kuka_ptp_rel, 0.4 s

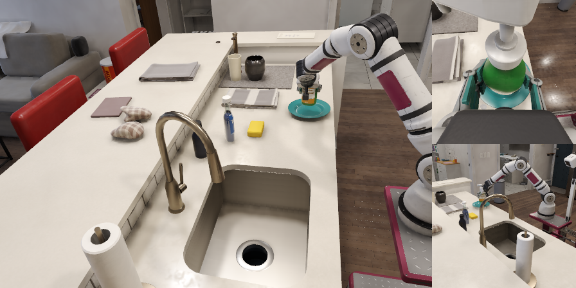R joints 35 36 -16 95 -60 30 99, 636 -576 1041, -8 -74 -67, -100 10 1, 62. Torso joints 409. Camera 632 806 1711, 26 -78 -57, -96 -25 -10

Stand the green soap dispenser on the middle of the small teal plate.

PTP_REL {A1 0.85, A2 2.86, A3 -0.03, A4 -0.92, A5 -1.83, A6 -0.90, A7 3.26}
GRIP(45.2)
